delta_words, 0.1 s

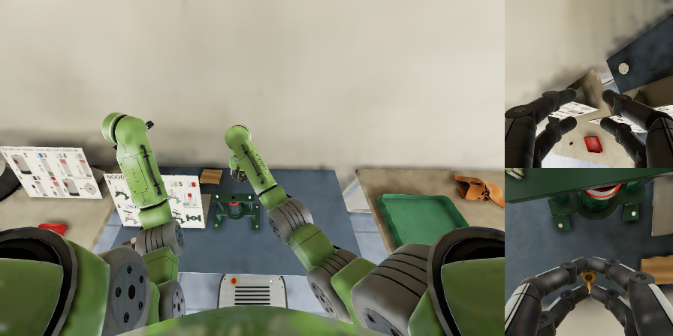R -46 656 417, 0 100 0, -99 0 15, 0, tips 18 -7 146, 18 6 146, -18 7 146, -18 -6 146. L -462 475 444, -55 71 45, 60 71 -38, 28, tips 18 22 147, 18 -22 147, -18 -22 147, -18 22 147. Base. Head 0 54. Camera 884, 0 81 58, 100 0 0

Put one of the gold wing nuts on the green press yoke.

R left 39 up 32 near 16 tipnear 1 ccw 13 open 1t500520488i500471481m500470481r500530481 L right 0 close 1i500500500m500500500r500500500 B500500500
